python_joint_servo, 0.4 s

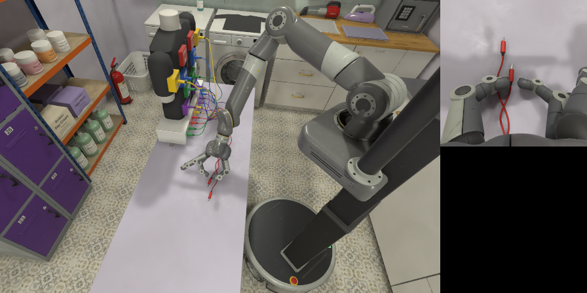R joints 0 74 34 109 20 14 -56, 356 387 24, -31 55 -78, 77 63 14, 13, tips 0 -19 158, 30 125 157, 0 18 160, -30 122 159. Torso joints 960. Base. Camera -99 689 887, 51 -39 -76, -58 -81 3
arm.servo_j([0.006, 1.291, 0.591, 1.910, 0.355, 0.252, -0.979])
arm.gripper.move(0.013)
arm.move_thumb(0.000, -0.019, 0.158)
arm.move_index(0.030, 0.125, 0.157)
arm.move_middle(0.000, 0.018, 0.160)
arm.move_ring(-0.030, 0.122, 0.159)
torso.move(0.960)
base.move(0.000, 0.000, 0.000)

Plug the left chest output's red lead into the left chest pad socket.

arm.servo_j([-0.006, 1.332, 0.589, 1.890, 0.362, 0.213, -0.972])
arm.move_index(0.030, 0.125, 0.156)
arm.move_middle(0.000, 0.017, 0.161)
arm.move_ring(-0.030, 0.126, 0.156)
